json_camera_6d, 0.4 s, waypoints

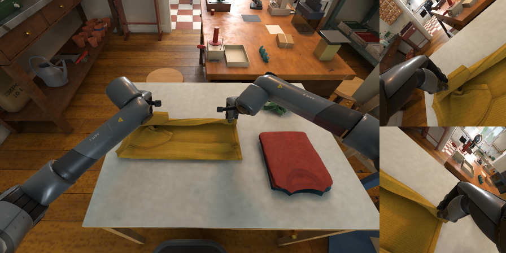R 167 -38 745, 0 62 79, 1 -79 62, 0, tips 15 35 125, 24 50 125, 6 51 125, -13 48 121. L -162 -51 693, 0 62 78, -1 78 -62, 0, tips 16 -38 125, 24 -52 125, 6 -52 125, -13 -47 121. Base. Head 0 52. Camera 1354, 0 -62 -79
{"right": {"position": [0.167, -0.038, 0.745], "rotation": [-1.000, -0.011, 0.004, 0.010, -0.786, 0.618], "gripper": 0.000, "thumb": [0.015, 0.035, 0.125], "index": [0.024, 0.050, 0.125], "middle": [0.006, 0.051, 0.125], "ring": [-0.013, 0.048, 0.121]}, "left": {"position": [-0.162, -0.051, 0.693], "rotation": [1.000, 0.005, -0.002, -0.005, 0.785, -0.620], "gripper": 0.000, "thumb": [0.016, -0.038, 0.125], "index": [0.024, -0.052, 0.125], "middle": [0.006, -0.052, 0.125], "ring": [-0.013, -0.047, 0.121]}, "base": [0.000, 0.000, 0.000], "head": [-0.001, 0.906]}

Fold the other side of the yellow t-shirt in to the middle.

{"right": {"position": [0.167, -0.023, 0.742], "rotation": [-1.000, 0.001, -0.001, -0.001, -0.787, 0.617], "gripper": 0.000, "thumb": [0.018, 0.054, 0.119], "index": [0.023, 0.042, 0.122], "middle": [0.006, 0.045, 0.123], "ring": [-0.013, 0.048, 0.121]}, "left": {"position": [-0.163, -0.002, 0.691], "rotation": [1.000, -0.001, 0.001, 0.001, 0.787, -0.617], "gripper": 0.000, "thumb": [0.018, -0.056, 0.119], "index": [0.023, -0.041, 0.121], "middle": [0.006, -0.046, 0.123], "ring": [-0.013, -0.048, 0.120]}, "base": [0.000, 0.000, 0.000], "head": [0.001, 0.906]}
